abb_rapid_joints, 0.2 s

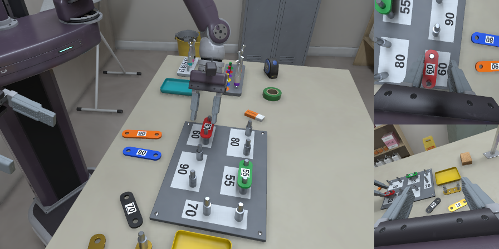R joints 21 -4 60 108 -54 -58 -161, 479 -182 260, 83 42 -38, 42 -90 -8, 94. L joints 17 38 43 66 48 39 58, 522 222 85, 19 -43 -88, -91 -42 0, 46. Torso joints 754. Camera 895 -271 557, -52 58 -63, 76 65 -2
T_ROB_R: MoveAbsJ [20.6,-3.9,60.1,107.7,-53.8,-57.8,-160.9], vmax, fine, tool0;
T_ROB_R: g_MoveTo 94.0;
T_ROB_L: MoveAbsJ [17.1,38.2,42.9,66.2,47.7,39.2,58.2], vmax, fine, tool0;
T_ROB_L: g_MoveTo 46.3;
Set_torso [753.8];

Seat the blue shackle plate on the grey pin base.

T_ROB_R: MoveAbsJ [20.6,-3.9,60.1,107.7,-53.8,-57.7,-160.9], vmax, fine, tool0;
T_ROB_L: MoveAbsJ [11.4,34.3,39.8,70.9,33.6,39.4,64.3], vmax, fine, tool0;
